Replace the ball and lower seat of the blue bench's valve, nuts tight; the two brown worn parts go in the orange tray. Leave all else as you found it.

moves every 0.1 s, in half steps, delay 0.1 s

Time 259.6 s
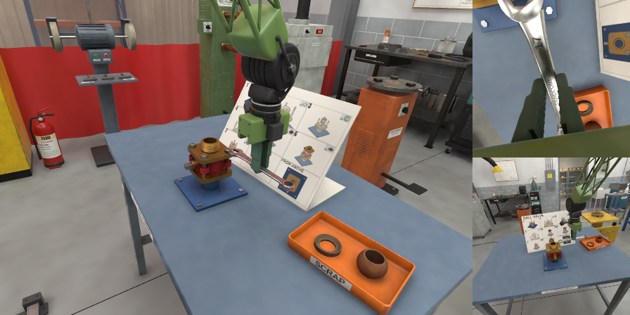C529 R518588390500600500576500565017e461443331

R523500528502464499500
R522500529502464499500
R520500530500466500500
R518498531500466500500
R516498531502466499500
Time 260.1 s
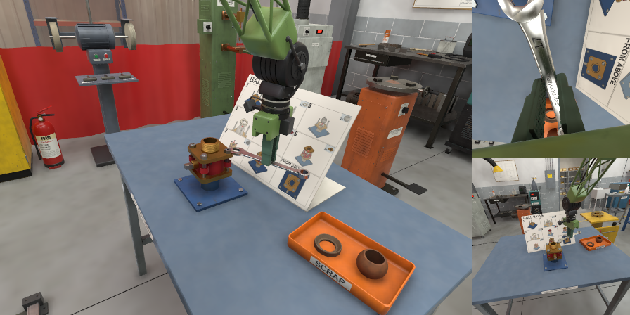C529 R523588398500600500551500586017e464448335

R513500531500466500500
R513500534500466500500
R510500536500464500500
R505496535502466499500
R504500530502472499500
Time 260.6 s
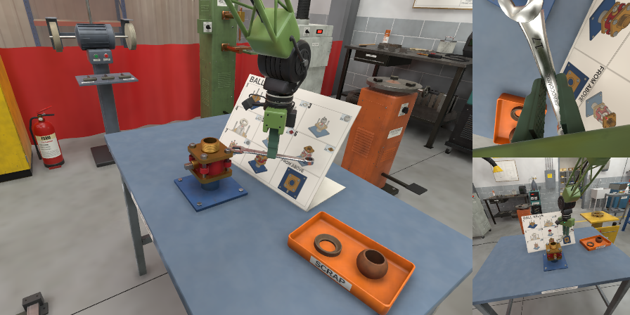C529 R526587407500600500521500598017e465452340

R503502519500480500500
R502500509500490500500
R500498503
hold
hold
